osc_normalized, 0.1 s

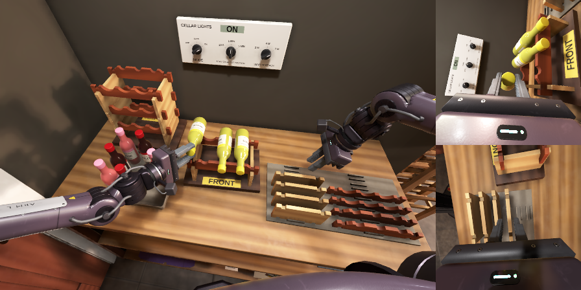R 433 -398 179, 13 31 -94, 93 -38 0, 23. L 537 -16 218, 57 -80 -18, -22 6 -97, 27. Base. Head -12 50. Camera 131 -18 725, 62 -13 -77, -21 -98 0

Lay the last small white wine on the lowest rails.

[0.000, 0.000, 0.000, 0.000, 0.000, 0.000, 0.58, -0.022, -0.064, -0.094, -0.026, -0.094, -0.004, 1.00, 0.000, 0.000, 0.000, 0.000, 0.000]
